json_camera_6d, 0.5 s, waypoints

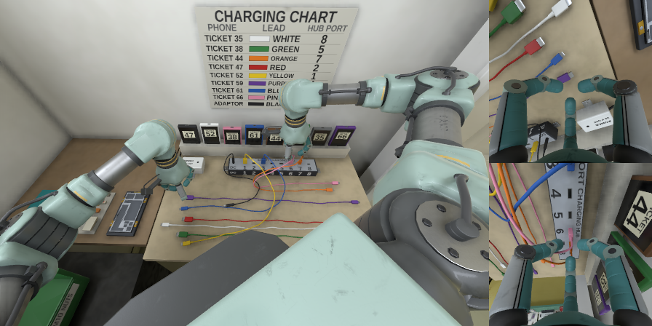R 176 -36 679, 17 58 79, 52 -74 43, 27, tips 0 -22 147, 18 10 147, -19 11 147. L -209 90 633, 0 64 77, -100 -2 2, 26, tips 0 21 133, 18 -10 133, -18 -10 133. Base. Head -33 50. Camera 599, 0 -64 -77
{"right": {"position": [0.176, -0.036, 0.679], "rotation": [-0.837, -0.336, 0.431, 0.518, -0.739, 0.431], "gripper": 0.027, "thumb": [0.000, -0.022, 0.147], "index": [0.018, 0.010, 0.147], "middle": [-0.019, 0.011, 0.147]}, "left": {"position": [-0.209, 0.090, 0.633], "rotation": [-0.027, 0.768, -0.640, -1.000, -0.021, 0.016], "gripper": 0.026, "thumb": [0.000, 0.021, 0.133], "index": [0.018, -0.010, 0.133], "middle": [-0.018, -0.010, 0.133]}, "base": [0.000, 0.000, 0.000], "head": [-0.575, 0.873]}

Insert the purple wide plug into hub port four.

{"right": {"position": [0.126, -0.052, 0.607], "rotation": [-0.990, -0.140, 0.019, 0.131, -0.862, 0.489], "gripper": 0.026, "thumb": [0.000, -0.021, 0.147], "index": [0.018, 0.010, 0.147], "middle": [-0.018, 0.010, 0.147]}, "left": {"position": [-0.206, 0.109, 0.655], "rotation": [-0.019, 0.767, -0.642, -1.000, -0.016, 0.011], "gripper": 0.025, "thumb": [0.000, 0.021, 0.133], "index": [0.018, -0.010, 0.133], "middle": [-0.018, -0.010, 0.133]}, "base": [0.000, 0.000, 0.000], "head": [-0.574, 0.873]}
